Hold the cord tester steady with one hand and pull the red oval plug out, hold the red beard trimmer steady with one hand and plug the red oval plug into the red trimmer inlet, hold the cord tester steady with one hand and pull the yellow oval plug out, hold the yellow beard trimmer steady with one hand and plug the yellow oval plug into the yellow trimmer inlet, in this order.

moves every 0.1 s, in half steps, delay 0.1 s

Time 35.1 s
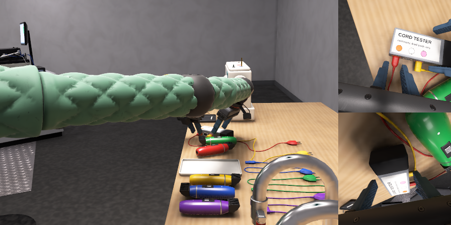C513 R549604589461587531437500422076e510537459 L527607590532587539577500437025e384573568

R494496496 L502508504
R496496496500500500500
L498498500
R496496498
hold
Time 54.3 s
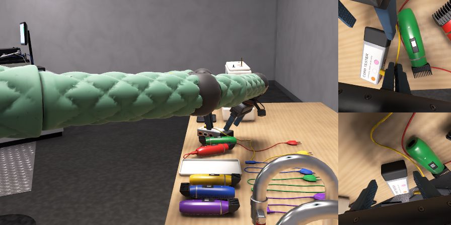C513 R561597579461587531438499422077e514534454 L539597575515597521442526423004e403546562

R494490498 L496488498e515494485
R494478498e470494542 L496480500e515482485
R494466496e470482540 L498468500e515476483
R496454496e470478542 L496458498e517474481
R494454498e468480544 L496456498e517472481
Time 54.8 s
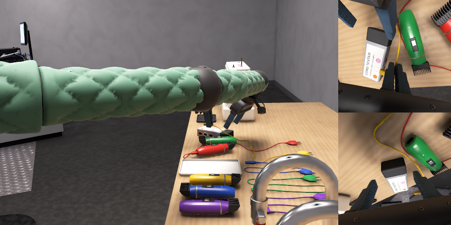C513 R561593579461587531437500422077e515528453 L539592575515597521442526423004e403540563

R494462498e468486544 L496464500e517474481
R494468498e468490544 L498468500e517478479
R496470498e465488546 L498470500e517478479
R496464496e467484546 L498466500e517474481
R494462496e468486544 L496464500e517474483
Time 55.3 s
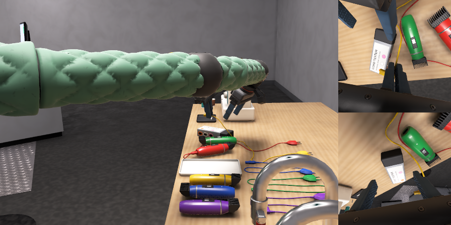C513 R561584579461587531438500422077e515519453 L539583575515597521442526423004e403532563

R494466498e467488546 L496466498e515478481
R496472498e465492548 L496472500e517480481
R496472498e465494546 L498474500e517482479
R494474496e465492546 L498472500e517482479
R494466496e467486546 L496466498e517476481
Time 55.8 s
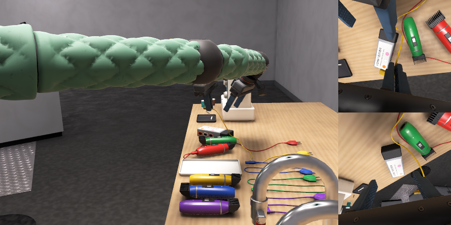C513 R561576579461587531438500422077e515512453 L539575575515597521442526423004e403525563

R496464498e465486548 L496466498e515474481
R496470498e465492548 L496470500e517478479
R494470498e465494548 L496472500e517480479
R494466498e465488548 L498468500e517476479
R496466496e465486548 L498466500e517476479
